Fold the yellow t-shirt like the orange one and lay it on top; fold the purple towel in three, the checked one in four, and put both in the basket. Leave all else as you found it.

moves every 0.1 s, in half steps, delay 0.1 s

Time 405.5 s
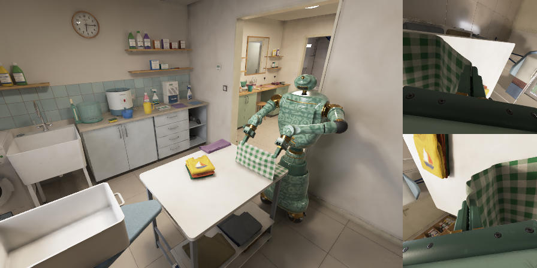C524 R580667575450576460560564548002e621650662 L624667520449576460440435453002e721613527

R527532522 L525530520
R527532522 L527532522502500498500
R527532522500502498500 L529532523
R527532520 L527532522
R525532520502500498500 L527532520500500498500
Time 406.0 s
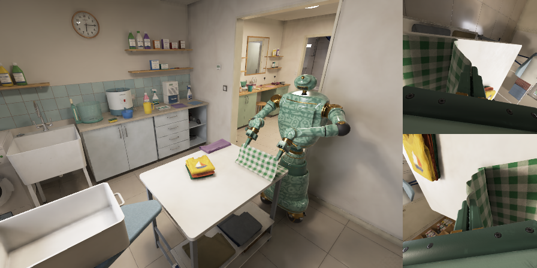C524 R587675580450577461561564548002e624657669 L631675526450578461439437452002e725617525

R525532520e504516525 L527532520
R527532522502500498500 L525532522502500498500
R527534522 L525532522e506510499
R525530520500500498500 L525528520500500498500
R516518513 L516518513500500498500
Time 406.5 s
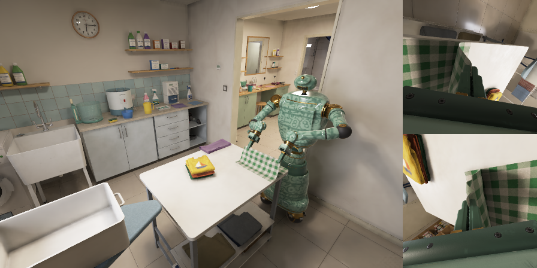C524 R594684585451578462561562549002e626662675 L638684531451578462438438451002e728620525

L507508505
hold
hold
hold
hold
hold
